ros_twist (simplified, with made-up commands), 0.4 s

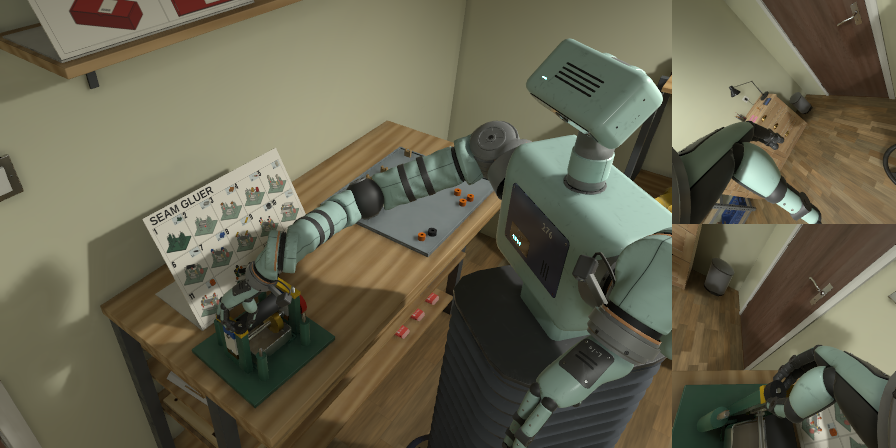R 628 -114 158, 0 1 -100, 99 -14 0, 18, tips 12 24 104, 20 55 105, 5 55 104. L 317 392 476, 0 0 -100, -94 -34 0, 81, tips 13 10 103, 18 -89 104, 3 -90 105. Base. Camera 608 659 992, -18 -77 -61, -97 23 0

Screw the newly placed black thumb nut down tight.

right_twist: {linear: {x: 0.000, y: 0.000, z: 0.000}, angular: {x: 0.00, y: 0.02, z: -1.93}}
right_gripper: {position: 0.004}
right_thumb: {thumb_x: 0.002, thumb_y: -0.009, thumb_z: 0.003}
right_index: {index_x: 0.001, index_y: 0.009, index_z: 0.002}
right_middle: {middle_x: 0.000, middle_y: 0.006, middle_z: 0.002}
left_twist: {linear: {x: 0.000, y: 0.001, z: 0.000}, angular: {x: 0.00, y: 0.00, z: 0.00}}
left_gripper: {position: 0.081}
left_thumb: {thumb_x: 0.000, thumb_y: 0.000, thumb_z: 0.000}
left_index: {index_x: 0.000, index_y: 0.000, index_z: 0.000}
left_middle: {middle_x: 0.000, middle_y: 0.000, middle_z: 0.000}
cmd_vel: {linear: {x: 0.000, y: 0.000}, angular: {z: 0.000}}
